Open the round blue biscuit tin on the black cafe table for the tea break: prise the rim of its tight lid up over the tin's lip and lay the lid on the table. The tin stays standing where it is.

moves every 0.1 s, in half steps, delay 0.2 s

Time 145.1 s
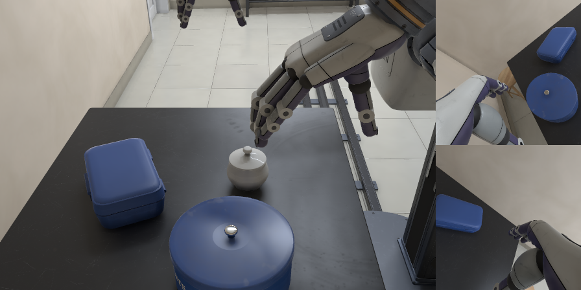C534 R497569463500600500400500509096t515488623i521606624m504606625r487607622l472604602e536535542 L526563350500600500600500491096t515512623i521394624m504394625r487393622l472396602e600578334

hold
B500495495
B500483484
B500467469
B501453457
B503446451
B504447452
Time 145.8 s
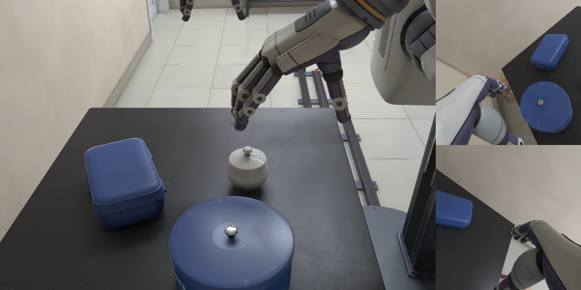C534 R497569490500600500402500519096t515488623i521606624m504606625r487607622l472604602e543535561 L515563376500600500598500481096t515512623i521394624m504394625r487393622l472396602e590578348

B505455458
B505469470
B503486486
hold
hold
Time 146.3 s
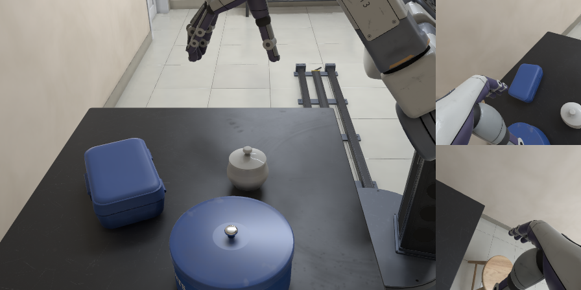C534 R500569524500600499405500530096t515488623i521606624m504606625r487607622l472604602e555535592 L505563408500600499595500470096t515512623i521394624m504394625r487393622l472396602e574578375

hold
hold
hold
hold
hold
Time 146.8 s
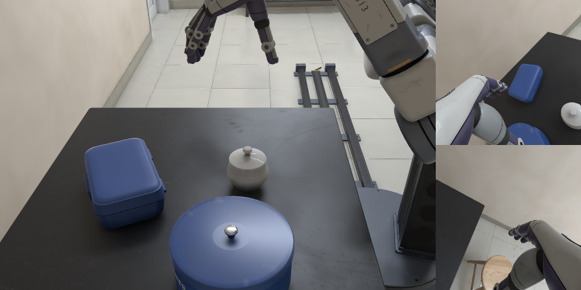C534 R500569522500600500404500530096t515488623i521606624m504606625r487607622l472604602e555535590 L505563406500600500595500470096t515512623i521394624m504394625r487393622l472396602e574578374

L513516482501498507500t500497501i500503501m500504500r500504500l500502501
L528534468502496514500t500489501i500512501m500512500r500512500l500509505
L545556449504494521500t500488501m500512500r500512500l500508504
L554570435505492526500t500488500i500511500m500512500r500512500l501507503
L560580427506490530500t500489500i500511500m500512500r500512500l501511503
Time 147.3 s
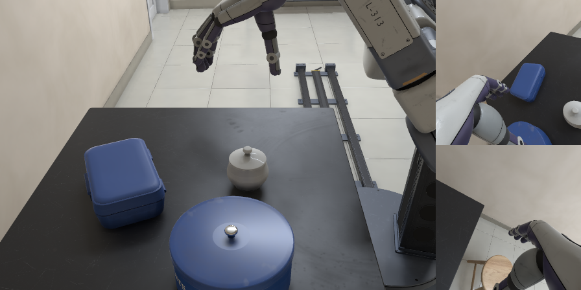C534 R500569522500600500404500530096t515488623i521606624m504606625r487607622l472604602e555535591 L511571399489599502596511473079t515500625i521406625m504406625r488405622l472405607e584586373

L559582428506490530500t500499500i500501500m500501500r500506500l500504502e618616543
L556586431506490530500t500489500i500505500m500502500r500505500l499504500e606614559
L553586434506490530500t500496500m500505500r500503500l499500499e589612573
L550592433506490530500i500504500m500505500r500503500l499500499e573612585
L543596438505492528500t500499500m500501500l499498498
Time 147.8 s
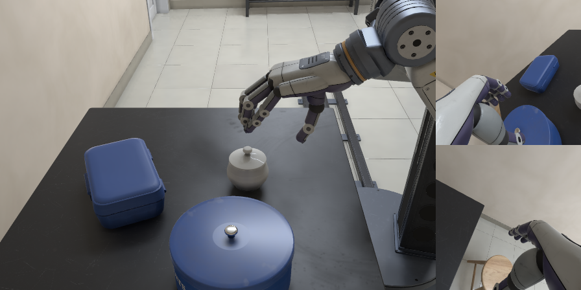C534 R500569522500600500404500530096t515488623i521606624m504606625r487607622l472604602e555535591 L523589383466594505592534482060t515489625i521415626m504414625r488415622l473417611e611615385

L536602442505492528500t501485498i500507499m500502499
L527606450506490530500t500499500i500502500m500502500l500497498
L514600462506490527500l500499499
L502588476504492521500
L493568487502494517500l500501500
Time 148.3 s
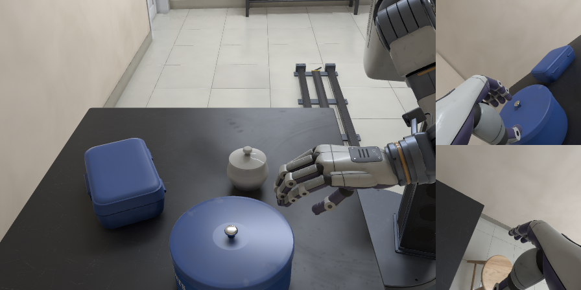C534 R500569522500600500404500530096t515488623i521606624m504606625r487607622l472604602e555535591 L529616369442581506581558492054t515487625i521418626m504418625r488417622l473415609e619638408

L492548494501496513500
L494526500
hold
hold
hold
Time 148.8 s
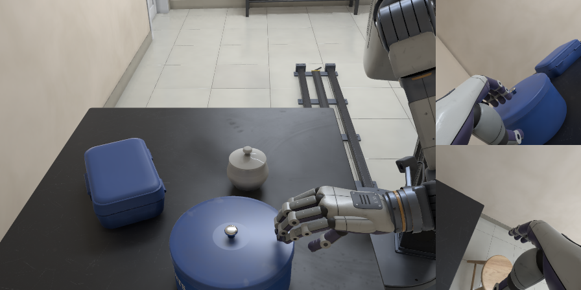C534 R500569522500600500404500530096t515488623i521606624m504606625r487607622l472604602e555535591 L528624368436577505576564494055t515488625i521418626m504418625r488417622l473415609e617645417

hold
L484506501
L472514502
L466514502
L472508502
L480502502
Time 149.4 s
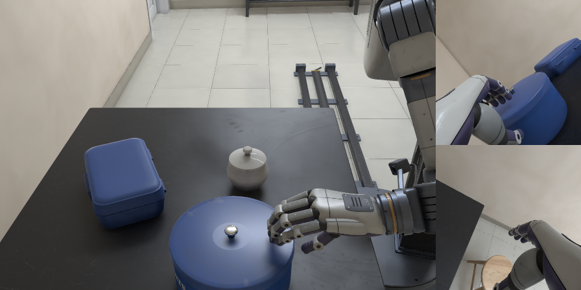C534 R500569522500600500404500530096t515488623i521606624m504606625r487607622l472604602e555535591 L523626368436577505577564494055t515488625i521418626m504418625r488417622l473415609e614646417

L487498501
L493494498
L497488500
L499484501
L499482501
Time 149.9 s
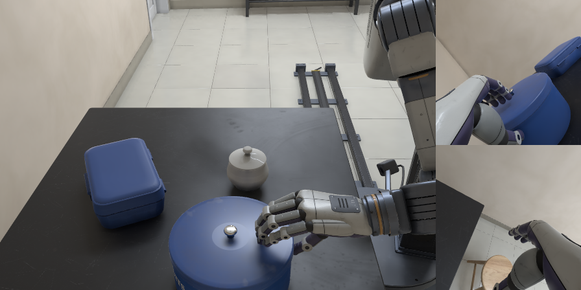C534 R500569522500600500404500530096t515488623i521606624m504606625r487607622l472604602e555535591 L521625368436577505577564494057t515490625i521418626m504418625r488417622l473415609e613645416

L500480500
L500480500t500497500
L500478500
L503480500
L503476500t500497499
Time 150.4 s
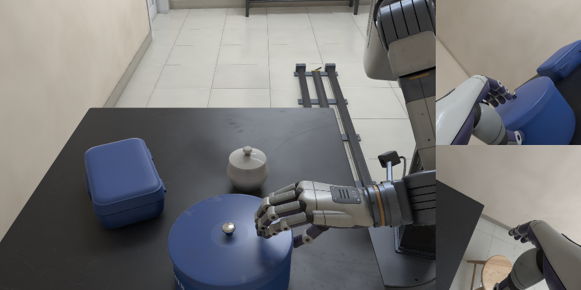C534 R500569522500600500404500530096t515488623i521606624m504606625r487607622l472604602e555535591 L520620368436577505577564494057t515490625i521418626m504418625r488417622l473415609e613644413

L503474500500500497500
L499466499499500484500
L492462500498500469500t500499500i500506500m500506500r500506500l500506500
L479466501497500462500t500496501i500502500m500501500r500507500
L465478503497500459500t501484499i500507499m500503499r500506500l500505500
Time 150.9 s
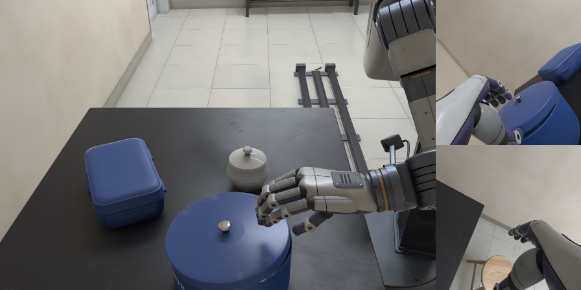C534 R500569522500600500404500530096t515488623i521606624m504606625r487607622l472604602e555535591 L520613368447585505585553493051t515487624i521421626m504421625r488420622l473419609e614638405

L445490506497500459500t500496500i500506500m500505500r500505500l500506500
L429496507497500456500t500497500i500505500m500505500r500505500
L425504505497500459500t499500500i500503500m500504500
L428510505497500459500t500497500i500503500m500501500
L440516504497500459500t501484497i500509498m500504499
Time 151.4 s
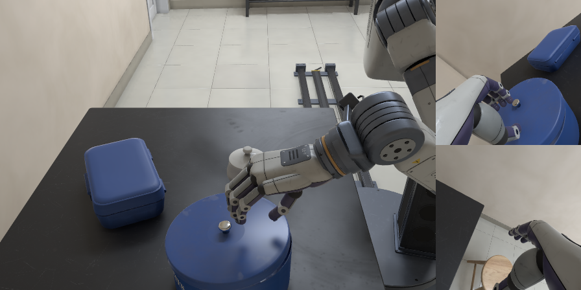C534 R500569522500600500404500530096t515488623i521606624m504606625r487607622l472604602e555535591 L507612370481598502598520492036t515478624i521428625m504426625r488428622l473426609e604618385

L455516504495500460500t500497500i500503500m500501500
L474510502496500476500t499504501i500498501m500502501
L490504501499500490500i500495501m500501501
Lm500501500
hold
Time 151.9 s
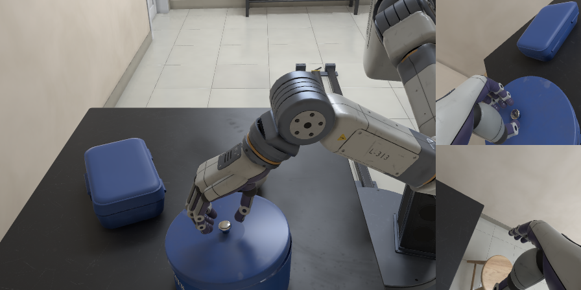C534 R500569522500600500404500530096t515488623i521606624m504606625r487607622l472604602e555535591 L500615370503600500600497492032t515476624i521430626m504428626r488428622l473426609e593604377

hold
L494512503499500493500
L493524504498500486500t500494500i500505500m500505500r500505500l500505500
L496528504496500487500
L499522501i500505500m500505500r500505500l500505500
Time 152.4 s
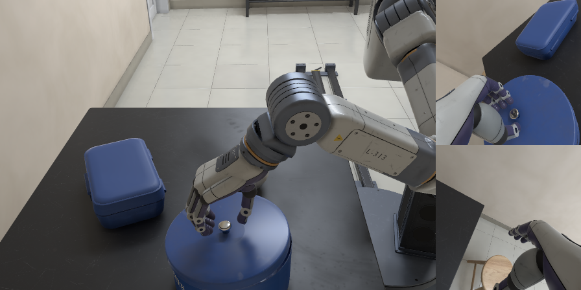C534 R500569522500600500404500530096t515488623i521606624m504606625r487607622l472604602e555535591 L499617371508600500599492492031t515476624i521430625m504430625r488429622l472427609e591603377

L501512501t500495500i500505500m500505500r500505500l500505500
L501506501i500505500m500505500r500505500l500505500
L500504500t500496500i500506500m500505500r500505500l500505500
Lt501495500i500506500m500501500r500505500l500505500
Lt501494500i500502500r500505500l500504500
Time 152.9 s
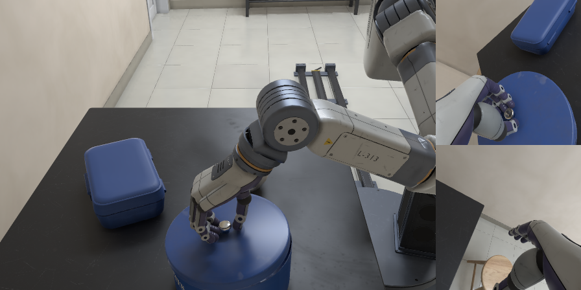C534 R500569522500600500404500530096t515488623i521606624m504606625r487607622l472604602e555535591 L499619371510599498599490492017t514470625i521438626m504437626r488438622l472436609e591603377

L501506499t501492499i500500499r500505500l500505500
Lt501490499r500505500l500505500
Lt501490499r500505500l500505500
Lt501490499r500505500l500505500
L499506499t501492498i500502499m500502499r500498500l500498500
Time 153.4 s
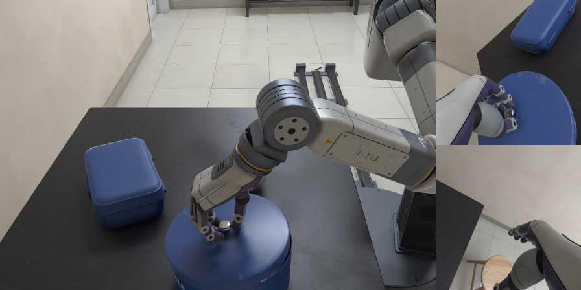C534 R500569522500600500404500530096t515488623i521606624m504606625r487607622l472604602e555535591 L499619371510599498599490492015t514467626i521438626m504436626r488446622l472444609e591603377

L499502499t501487496i500505499m500504499
L497496500t502482494i499508498m500506498
L499484499501500507500t502482493i499509497
L500470500503500511500t501486495
L503458500502500514500t500489497i500507498
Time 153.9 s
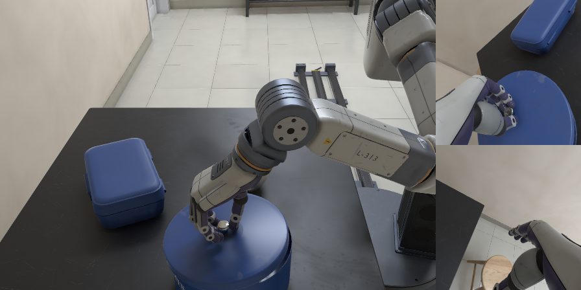C534 R500569522500600500404500530096t515488623i521606624m504606625r487607622l472604602e555535591 L499618371509600499599491492012t515464625i521438626m504436626r488444622l472442609e591603377

L503454500502500514500
L503468500501500510500t501487496
Lt501485495i499508498
L500498500t501484494m501506497
Li499509497
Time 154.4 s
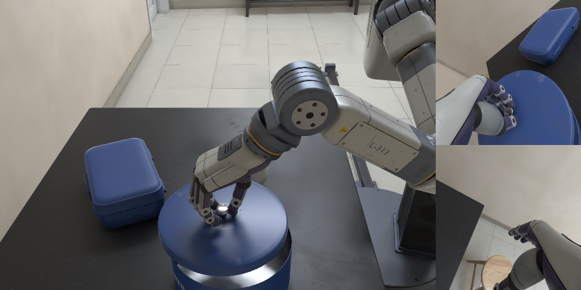C534 R500569522500600500404500530096t515488623i521606624m504606625r487607622l472604602e555535591 L499611371500600500600500492012t515464625i521438626m504437626r488444622l472442609e592605378

hold
L497496514500502500500
L495488538500506500500e499490496
L491484566500510500500
L486486590500514500500
